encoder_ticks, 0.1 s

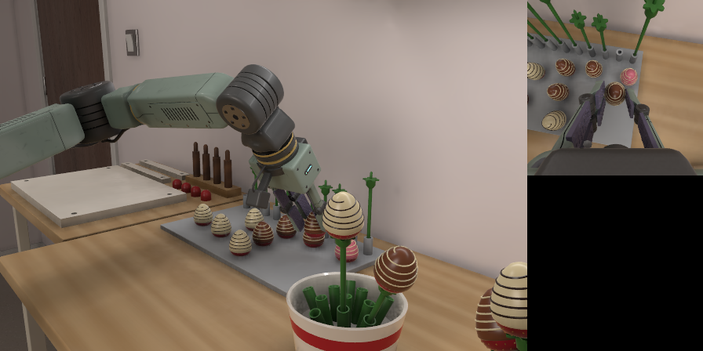R joints -23 103 81 104 111 96 91, 783 -219 95, 57 11 -81, 18 -98 0, 32. Torso joints 612. Base. Camera 241 -784 358, 60 76 -24, 78 -62 -1
1786,3216,2974,3230,3315,3140,3078,32,612,0,0,2048

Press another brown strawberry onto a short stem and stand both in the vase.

1784,3239,2944,3163,3298,3138,3146,27,612,0,0,2048
